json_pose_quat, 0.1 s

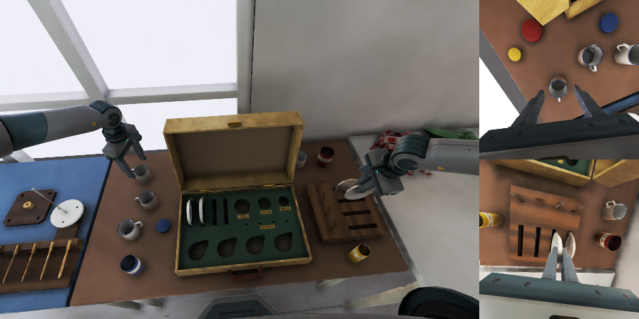R 485 -450 120, 19 0 -98, 98 1 19, 10. L 670 336 90, 0 0 -100, -95 31 0, 76. Base. Head -5 53. Camera 130 -8 802, 60 -6 -80, -9 -100 0
{"right": {"position": [0.485, -0.450, 0.120], "rotation": [0.068, 0.702, 0.706, 0.069], "gripper": 0.010}, "left": {"position": [0.670, 0.336, 0.090], "rotation": [0.001, 0.586, -0.810, 0.001], "gripper": 0.076}, "base": [0.000, 0.000, 0.000], "head": [-0.092, 0.920]}

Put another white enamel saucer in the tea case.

{"right": {"position": [0.484, -0.425, 0.170], "rotation": [0.064, 0.670, 0.736, 0.072], "gripper": 0.000}, "left": {"position": [0.670, 0.336, 0.091]}}
